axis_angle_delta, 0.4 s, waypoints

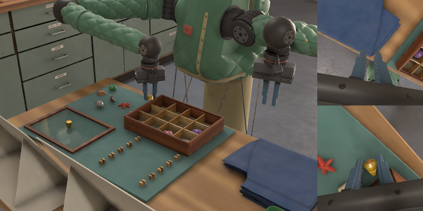R 568 143 40, 0 -1 -100, -88 48 -1, 24. L 583 680 231, 0 0 -100, 38 -92 0, 16. Base. Camera 1596 1264 822, -61 -63 -48, -72 69 0

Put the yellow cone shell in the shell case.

right position: 1.0 3.1 6.9; rotation: 0.05 0.04 1.00 5.0; gripper: 2.1
left position: -0.1 0.0 0.1
base: 0.0 0.0 0.0
